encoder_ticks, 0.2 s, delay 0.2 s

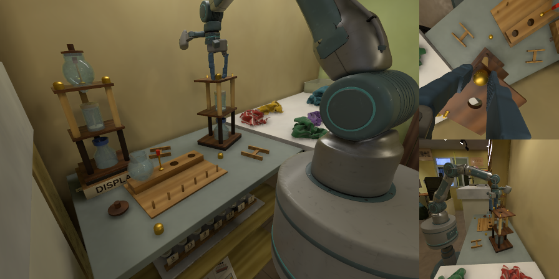R joints -10 29 78 0 73 37, 625 106 355, 0 -1 -100, 45 89 -1, 33. Torso joints 197. Base. Camera -227 411 453, 87 -27 -41, -32 -95 -6
1932,2379,2936,2045,2879,2472,33,197,0,0,2048

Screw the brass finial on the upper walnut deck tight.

1929,2355,2974,2044,2864,1885,33,197,0,0,2048
